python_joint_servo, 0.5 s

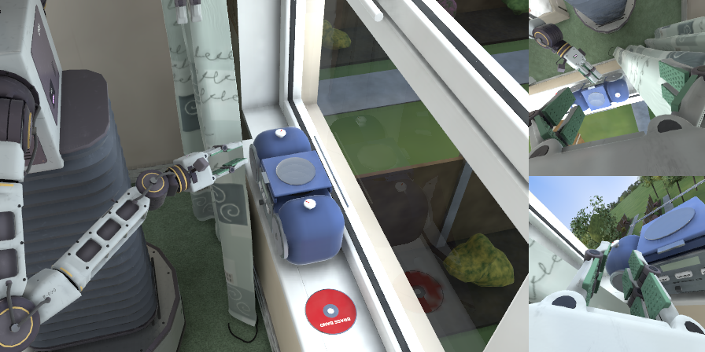R joints -18 47 -24 135 -37 -23 -58, 495 -135 197, 91 41 -10, 17 -57 -81, 30. L joints 130 24 -94 97 -52 97 -105, 430 -4 529, 0 0 -100, 0 100 0, 112. Torso joints 336. Camera 339 -1112 1101, 16 69 -70, 97 -24 -1
right.servo_j([-0.312, 0.816, -0.425, 2.350, -0.647, -0.397, -1.013])
right.gripper.move(0.030)
left.servo_j([2.277, 0.420, -1.644, 1.698, -0.904, 1.702, -1.841])
left.gripper.move(0.112)
torso.move(0.336)

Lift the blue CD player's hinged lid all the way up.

right.servo_j([-0.418, 0.435, -0.336, 2.318, -0.684, -0.569, -0.802])
left.servo_j([2.276, 0.418, -1.644, 1.697, -0.904, 1.702, -1.842])
